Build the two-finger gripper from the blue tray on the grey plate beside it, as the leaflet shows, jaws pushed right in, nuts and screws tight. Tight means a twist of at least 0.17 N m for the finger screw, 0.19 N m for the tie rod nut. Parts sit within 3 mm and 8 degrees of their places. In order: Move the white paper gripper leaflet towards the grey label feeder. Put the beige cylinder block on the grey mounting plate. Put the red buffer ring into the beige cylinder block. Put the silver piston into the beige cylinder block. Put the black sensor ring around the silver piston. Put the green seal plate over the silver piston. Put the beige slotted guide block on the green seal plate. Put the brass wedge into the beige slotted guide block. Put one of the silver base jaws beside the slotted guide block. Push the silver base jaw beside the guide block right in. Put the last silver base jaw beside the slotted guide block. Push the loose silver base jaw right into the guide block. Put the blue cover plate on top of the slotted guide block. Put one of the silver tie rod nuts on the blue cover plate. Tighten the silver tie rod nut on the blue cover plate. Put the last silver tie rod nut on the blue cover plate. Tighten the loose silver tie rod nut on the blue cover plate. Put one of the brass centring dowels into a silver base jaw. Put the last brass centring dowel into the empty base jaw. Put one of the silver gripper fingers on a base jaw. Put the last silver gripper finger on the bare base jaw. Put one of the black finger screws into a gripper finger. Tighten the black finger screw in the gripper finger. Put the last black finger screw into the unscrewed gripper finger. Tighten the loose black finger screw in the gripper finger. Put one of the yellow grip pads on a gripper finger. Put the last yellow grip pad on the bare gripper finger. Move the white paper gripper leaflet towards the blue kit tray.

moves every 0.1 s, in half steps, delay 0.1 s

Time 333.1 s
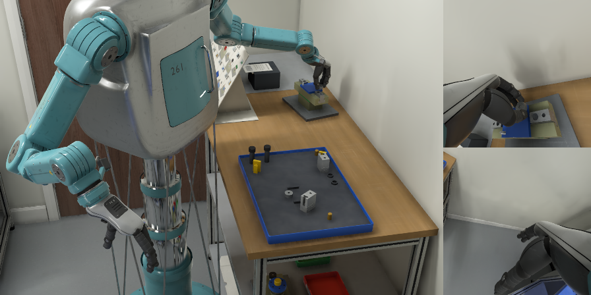C531 R445695476500600500586500449096t515488623i521606624m504606625e382675536 L585729749499600500427500432016t517468624i524438625m506438625e497663721

L500500498498554500500t501472488i498516494m499514494
L501500496498556500500t499468486i497519493m499515493
L503500496498556500500t498465483i496521491m500516492
L503500496498556500500t496466483m501516492
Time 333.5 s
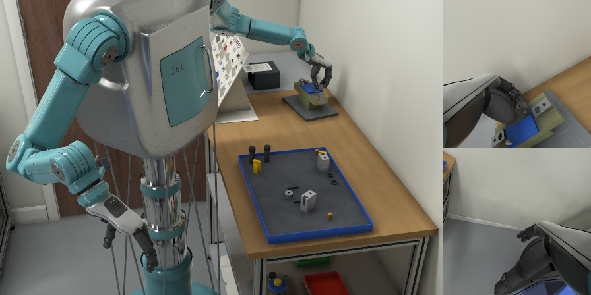C531 R445695476500600500586500449096t515488623i521606624m504606625e382675536 L585729749499600500406499465013t523467624i525437626m504440624e496656727

L503500496500556500500i496522491
L503498493500540498500t490467484
L502498492498520500500
Lt485468484m501511494
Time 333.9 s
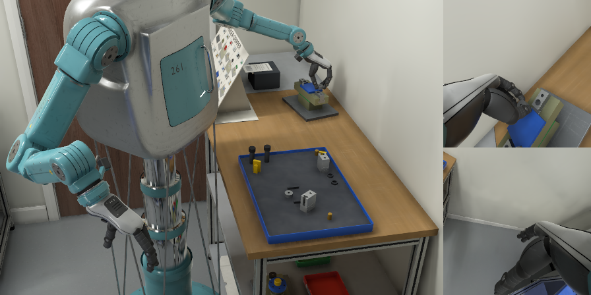C531 R445695476500600500586500449096t515488623i521606624m504606625e382675536 L585730750500600501400500492011t528466623i527437626m505443624e498653728

Lt484469485i493521492
L502498490498502500500t483470486i493520493m501510495
L504498489
L504498489498500500500t495480493i498514496m500506497
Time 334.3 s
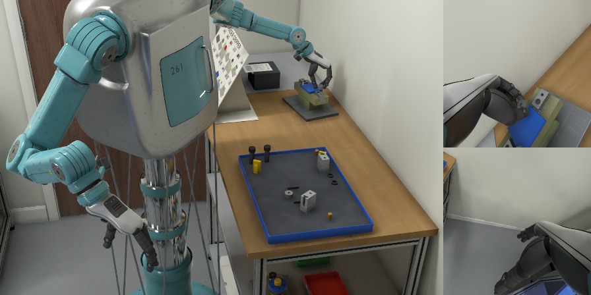C531 R445695476500600500586500449096t515488623i521606624m504606625e382675536 L585729750500600501400500492014t521468624i524435626m505442624e498653728

L504498489498494500500t499495499i501504499m500502499
L504498491498486502500t502500500i501500500m500499500
L504498491498470502500t501501500i500499500m501498500
L502500490498452500500t501501499i500498500m501497500
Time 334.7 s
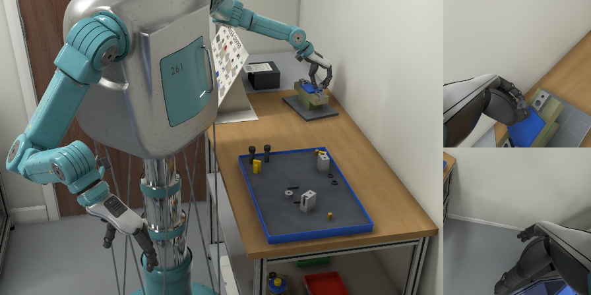C531 R445695476500600500586500449096t515488623i521606624m504606625e382675536 L585729749499600501401500484017t521470624i526435626m505441625e498652728

L502500492498438500500t501501499i500497499m500498499
L501500494500430500500t499504499i500495499m500495499
L500500498500424500500t496504501i499497500m501494500
L502498500502432498500t495503501i499499500m501495500
